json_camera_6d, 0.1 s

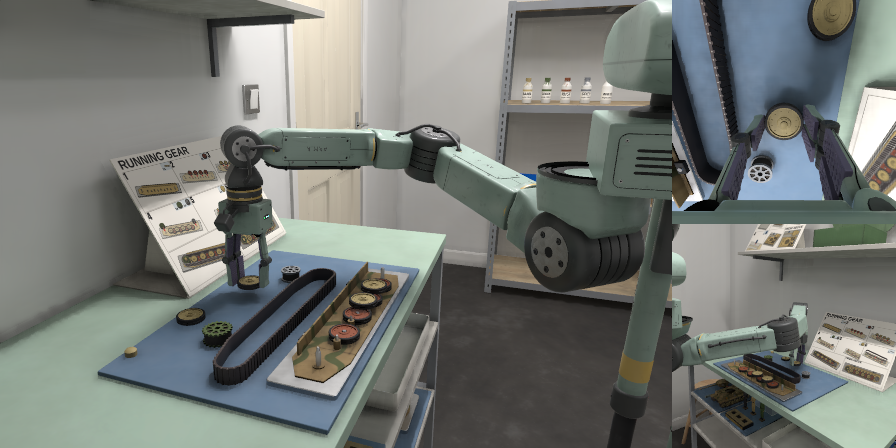R -164 98 936, 1 96 30, -93 -10 34, 47. Base. Camera 417, -1 -96 -29
{"arm": {"position": [-0.164, 0.098, 0.936], "rotation": [-0.357, 0.278, -0.892, -0.934, -0.098, 0.344], "gripper": 0.047}, "base": [0.000, 0.000, 0.000]}

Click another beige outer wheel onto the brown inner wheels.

{"arm": {"position": [-0.148, 0.076, 0.916], "rotation": [-0.358, 0.279, -0.891, -0.934, -0.097, 0.344], "gripper": 0.038}, "base": [0.000, 0.000, 0.000]}
